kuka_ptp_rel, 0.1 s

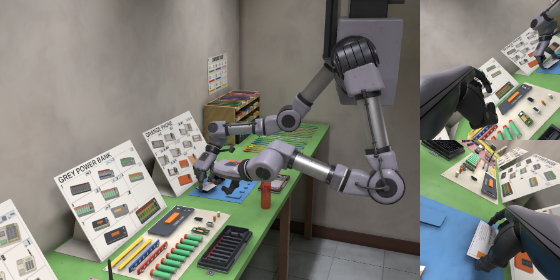R joints 30 1 54 36 -69 -71, 574 -182 25, 0 0 -100, 46 89 0, 53, tips 15 0 125, 25 91 126, 5 44 66, -12 41 58, -27 38 53. L joints -21 15 129 36 -42 -22, 428 230 203, 45 -21 -87, -79 36 -50, 10, tips 16 -29 108, 22 -64 110, 5 -43 74, -11 -40 66, -27 -37 59. Torso joints 682. Base. Camera 144 1484 758, 23 -93 -30, -97 -23 -2

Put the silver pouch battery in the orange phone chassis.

R: PTP_REL {A1 -3.05, A2 0.77, A3 5.66, A4 0.52, A5 -2.61, A6 0.67}
R: GRIP(37.8)
R: SET_middle({middle_x 0.0, middle_y 0.0, middle_z -1.4})
L: PTP_REL {A1 0.08, A2 -0.01, A3 -0.03, A4 0.00, A5 -0.03, A6 0.00}
L: GRIP(10.6)
